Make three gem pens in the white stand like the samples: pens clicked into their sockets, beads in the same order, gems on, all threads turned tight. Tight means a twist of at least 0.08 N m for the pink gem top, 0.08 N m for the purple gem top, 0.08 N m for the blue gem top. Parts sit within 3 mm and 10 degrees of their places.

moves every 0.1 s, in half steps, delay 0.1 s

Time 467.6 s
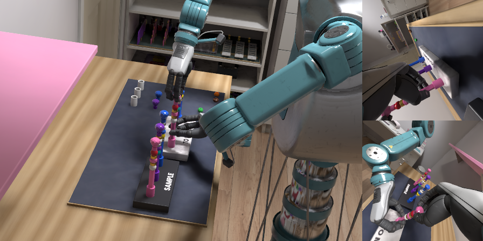C529 R515684617500600501457501410017t516530624i521562625m505561625e545612704 L516713618408537512487501401005t514463623i521443625m505443626e539655529

R496502500498586501500
R496502500498596501500
R496502500500602500500e480528437
R496502500501606502500
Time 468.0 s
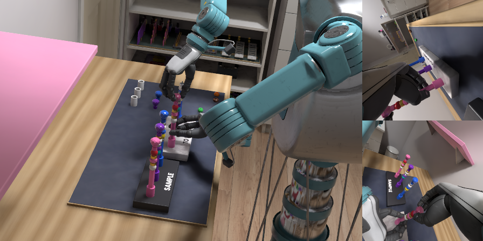C529 R515684617501600500413500450017t516530624i521562625m505561625e543617701 L516713618408537512488501401005t514464623i521444625m505444626e539655529

R496502502501606502500
R496502502500604500500e487526410
R496502502502596499500
R498500501503562501500
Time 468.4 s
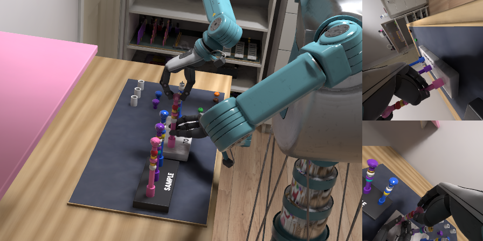C529 R514684617500600499403500524017t516529625i521562625m505561625e539623684 L516713618408537512488501401005t514464623i521443625m505444626e539654529

hold
R499502503500504500500
hold
hold
